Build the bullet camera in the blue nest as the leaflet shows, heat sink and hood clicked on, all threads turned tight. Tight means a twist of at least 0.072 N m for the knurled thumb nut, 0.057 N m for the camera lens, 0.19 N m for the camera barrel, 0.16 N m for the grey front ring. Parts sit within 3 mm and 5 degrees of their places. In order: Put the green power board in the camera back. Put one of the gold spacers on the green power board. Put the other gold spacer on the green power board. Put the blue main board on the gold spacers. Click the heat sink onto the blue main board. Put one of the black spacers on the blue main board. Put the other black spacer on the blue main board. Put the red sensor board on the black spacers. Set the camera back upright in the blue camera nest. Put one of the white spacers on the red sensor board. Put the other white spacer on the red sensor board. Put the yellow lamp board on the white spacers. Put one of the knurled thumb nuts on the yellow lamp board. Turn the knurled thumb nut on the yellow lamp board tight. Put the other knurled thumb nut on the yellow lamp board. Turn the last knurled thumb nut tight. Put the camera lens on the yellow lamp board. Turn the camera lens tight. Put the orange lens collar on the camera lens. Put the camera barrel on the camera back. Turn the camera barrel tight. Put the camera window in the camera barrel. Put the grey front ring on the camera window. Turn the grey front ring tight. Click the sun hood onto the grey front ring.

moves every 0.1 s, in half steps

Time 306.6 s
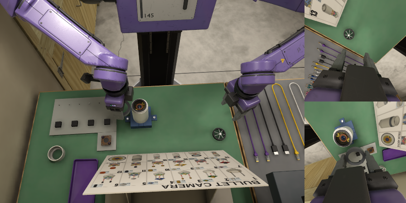C562 R471664328499600500487499401059e410570370 L564670328500600500460500592056e630608379

R598498535502390498500e540518456
R573506526502416498500e534518462
R549512517500444498500e525516473
R527510511500470498500e513510483
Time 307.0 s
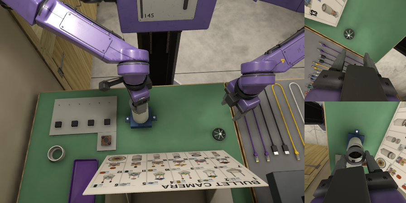C562 R485664333499600500539500408059e416573364 L564671328500600500460500592056e630608379

R510508505e506506492
Re502502498
R500500500500500500500
R500500500
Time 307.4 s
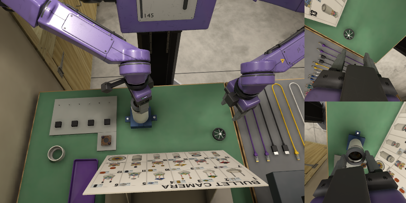C562 R486665334500600500544500410059e417574363 L564671328500600500460500592056e630608379

hold
R500502498
R498504496500500502500
R498506496
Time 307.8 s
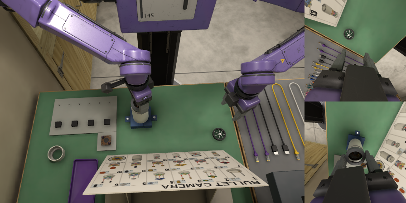C562 R486666333499600500544500410059e417574363 L564670328500600500460500592056e630608379

R498510498
R500512500
R500514500
R500514500
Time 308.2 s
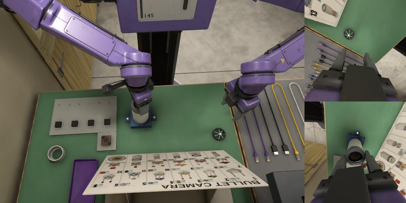C562 R486667333499600500544500410059e418574362 L564671328500600500460500592056e630608379

hold
R498508500
hold
hold
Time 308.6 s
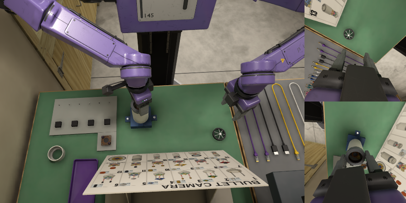C562 R486669333499600500544500410059e418574361 L564670328500600500460500592056e630608379

R500502500
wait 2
R500502500500550500500e512486503
R500502500498600500500
R500502500498640500500e543450518
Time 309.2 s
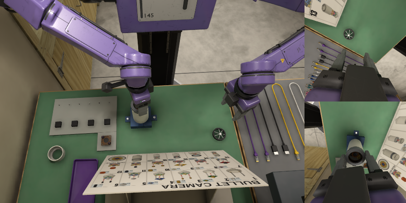C562 R486669333499600500525500403059e419572362 L564670328500600500460500592056e630608379

R500502500498654500500
R500502500498658500500
R500502500498660500500e564444529
R500502500498660500500
